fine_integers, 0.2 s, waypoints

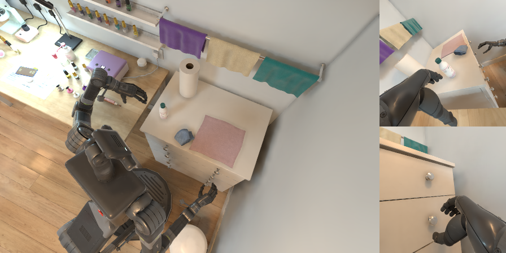R 405 -312 68, 85 35 -40, 53 -55 64, 56, tips 15 11 125, 21 82 125, 4 82 125, -13 84 122, -27 85 109. L 391 279 431, 11 -14 -98, -63 75 -18, 96, tips 15 12 123, 21 -106 124, 4 -106 125, -13 -107 122, -28 -104 102. Base. Camera 148 -302 1397, 33 25 -91, 69 -73 5
40517,-31208,6772,20541,13664,15836,5601,1501,1146,12467,2107,8245,12529,417,8250,12541,-1290,8352,12172,-2736,8469,10939,39084,27930,43120,-10523,28850,-2576,9600,1506,1199,12309,2110,-10566,12423,400,-10620,12530,-1254,-10690,12154,-2815,-10436,10223,0,0,0

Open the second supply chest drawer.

40963,-31671,5850,20248,12686,16145,5639,1475,1190,12464,2104,8187,12526,418,8287,12538,-1287,8238,12169,-2795,8455,10937,39091,27870,43127,-10702,28782,-2557,9600,1505,1199,12309,2111,-10566,12424,400,-10620,12530,-1256,-10691,12154,-2816,-10436,10223,-29,25,0
